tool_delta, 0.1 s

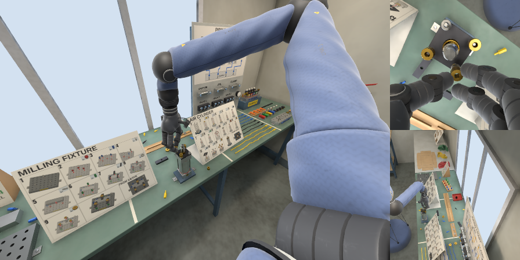R -100 423 485, 1 100 0, -42 0 -91, 2, tips 0 -13 175, 15 16 178, -15 6 175. Base. Camera 633, 0 57 82, 100 0 0

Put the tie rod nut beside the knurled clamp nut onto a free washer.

R501500504500500500498t500506498i500489496m500500500 B500500500
